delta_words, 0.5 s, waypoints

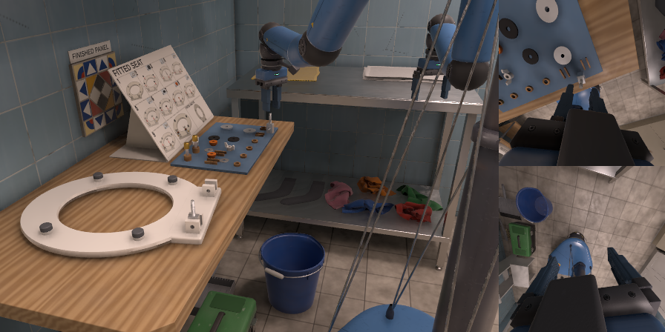R 600 397 1396, 0 100 0, 99 0 13, 94. L 64 407 1336, 0 100 1, 79 0 62, 32. Base. Camera 509, -1 42 91, 100 2 0

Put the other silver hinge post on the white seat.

R right 0 L left 4 down 36 away 1 tipaway 0 B500500500
